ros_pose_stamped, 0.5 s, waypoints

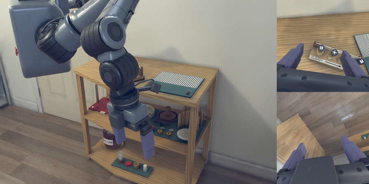R 151 -621 233, 13 -4 -99, -37 92 -9, 94. L 432 447 235, 65 24 -72, 34 -94 -1, 94. Base. Camera -54 -1152 659, 34 83 -44, 92 -39 -2
right_pose: {position: {x: 0.1507, y: -0.6214, z: 0.2326}, orientation: {x: -0.192, y: 0.979, z: -0.032, w: 0.062}}
right_gripper: {position: 0.0940}
left_pose: {position: {x: 0.4321, y: 0.4470, z: 0.2350}, orientation: {x: -0.914, y: -0.159, z: -0.367, w: 0.067}}
left_gripper: {position: 0.0940}
base: {forward: 0.0000, left: 0.0000, turn_left: 0.000}

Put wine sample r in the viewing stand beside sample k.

finished: true
